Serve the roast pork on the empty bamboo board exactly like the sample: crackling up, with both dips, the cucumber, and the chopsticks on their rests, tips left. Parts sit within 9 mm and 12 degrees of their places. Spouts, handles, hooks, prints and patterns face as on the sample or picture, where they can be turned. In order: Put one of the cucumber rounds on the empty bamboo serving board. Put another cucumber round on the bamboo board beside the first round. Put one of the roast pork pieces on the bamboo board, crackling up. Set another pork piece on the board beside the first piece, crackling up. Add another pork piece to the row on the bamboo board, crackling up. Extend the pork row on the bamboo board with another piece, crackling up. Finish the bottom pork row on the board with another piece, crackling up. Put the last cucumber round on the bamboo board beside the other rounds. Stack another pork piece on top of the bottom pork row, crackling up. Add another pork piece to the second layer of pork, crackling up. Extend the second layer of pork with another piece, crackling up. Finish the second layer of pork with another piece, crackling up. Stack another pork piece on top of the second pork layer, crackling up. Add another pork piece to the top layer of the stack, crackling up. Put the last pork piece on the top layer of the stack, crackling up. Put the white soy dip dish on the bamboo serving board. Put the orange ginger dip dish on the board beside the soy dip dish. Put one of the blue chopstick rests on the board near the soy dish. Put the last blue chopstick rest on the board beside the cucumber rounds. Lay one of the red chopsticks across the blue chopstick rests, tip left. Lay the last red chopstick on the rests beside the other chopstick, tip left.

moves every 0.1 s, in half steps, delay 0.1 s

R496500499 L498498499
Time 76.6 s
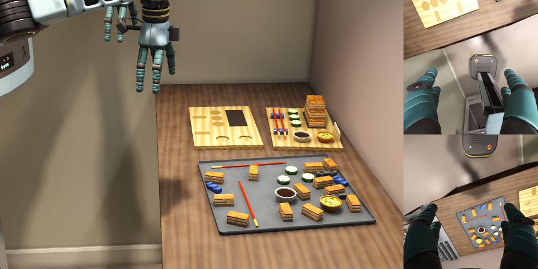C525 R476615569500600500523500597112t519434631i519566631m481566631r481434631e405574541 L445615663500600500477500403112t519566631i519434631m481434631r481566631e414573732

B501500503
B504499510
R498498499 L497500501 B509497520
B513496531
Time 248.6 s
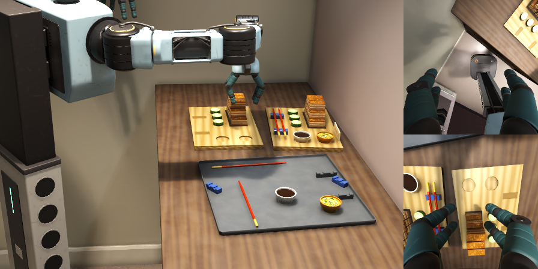C525 R536667665500600493400500501051t519466631i519534631m481534631r481466631e523604594 L434615725500600500564500424112t519566631i519434631m481434631r481566631e360573741

R528502353502516501500e474504370
R528500353502516501500
R528500353502516501500
R529500356503516499500
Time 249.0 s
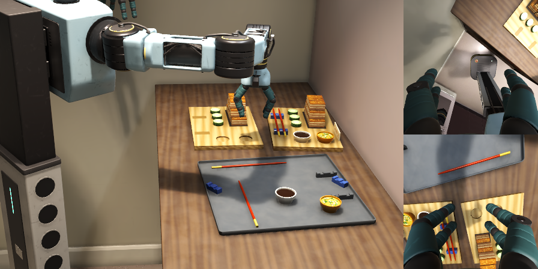C525 R541667640500600495401500510052t519466631i519534631m481534631r481466631e519604570 L434615724500600500565500424112t519566631i519434631m481434631r481566631e360573741

R530502354503516499500
R528510353503516499500
R527518355502516501500
R527534355500516500500
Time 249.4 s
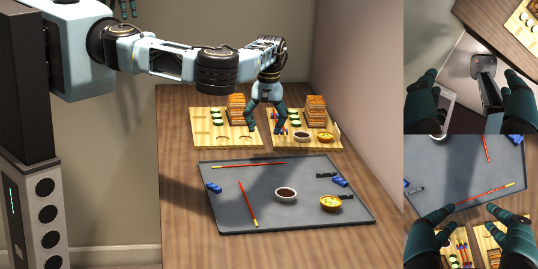C525 R547668614499600498402500520052t519466631i519534631m481534631r481466631e508606550 L434615724500600500565500424112t519566631i519434631m481434631r481566631e361573741

R529548356500516500500
R528558360501516498500e443508455
R527562366501516498500e453510466
R520556386501514498500
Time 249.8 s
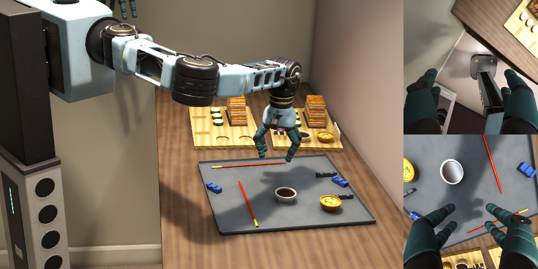C525 R552675588499600500404499530052t519466631i519534631m481534631r481466631e496607539 L434615724500600500565500424112t519566631i519434631m481434631r481566631e361573741

R517546410501510498500
R510530442499506497500
R505516467
hold
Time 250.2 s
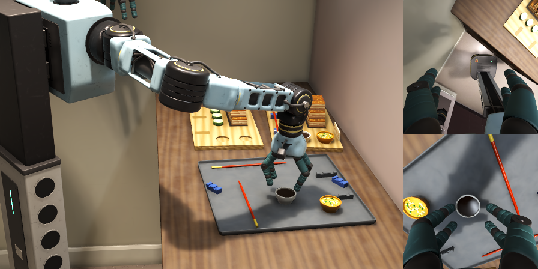C525 R556684571499600501407499536052t519466631i519534631m481534631r481466631e492608535 L434615724500600500565500424112t519566631i519434631m481434631r481566631e361573741

hold
hold
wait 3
R496498502
hold
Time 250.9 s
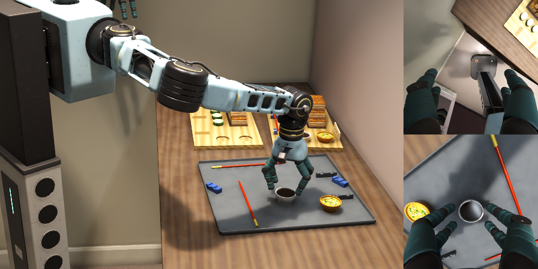C525 R556685569500600500407500536052t519466631i519534631m481534631r481466631e491608535 L434615724500600500564500424112t519566631i519434631m481434631r481566631e361573741

R496498502
hold
hold
hold
R498508499
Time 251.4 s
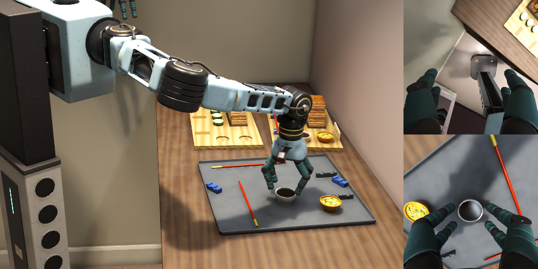C525 R556685570500600500407500536052t519466631i519534631m481534631r481466631e491608535 L434615724500600500564500424112t519566631i519434631m481434631r481566631e361573741

R500518500
R500526500
R498528499t500506500i500494500m500494500r500506500
R497522501t500501500i500498500m500498500r500502500
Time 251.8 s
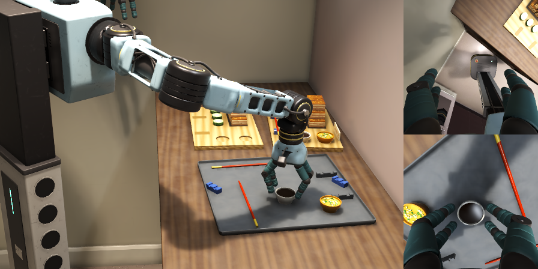C525 R556689570500600500407500536052t519466631i519534631m481534631r481466631e492608536 L434615724500600500564500424112t519566631i519434631m481434631r481566631e361573741

R497512501t500505499i500492499m500492499r500508499
R497504501t500505500i500495500m500495500r500505500
Rt500505500m500495500r500505500
Rt500504500i500496500m500496500r500504500
